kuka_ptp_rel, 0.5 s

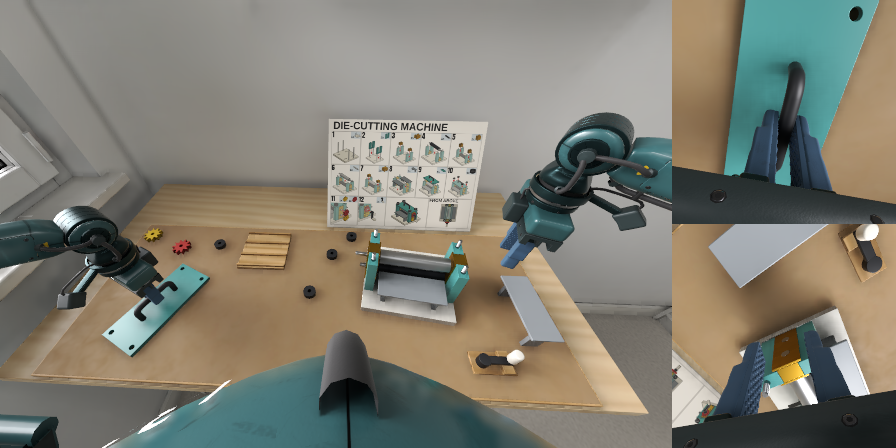R joints 84 67 -82 115 -90 94 -21, 405 -300 185, 0 0 -100, -93 36 1, 34. L joints 97 79 -123 109 -98 65 7, 370 406 48, 0 1 -100, 42 91 1, 11. Torso joints 460. Base. Camera 111 3 540, 71 2 -71, 3 -100 0

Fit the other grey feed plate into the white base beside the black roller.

R: PTP_REL {A1 -3.14, A2 7.72, A3 0.78, A4 1.95, A5 -1.15, A6 -2.23, A7 -47.48}
L: GRIP(0.0)
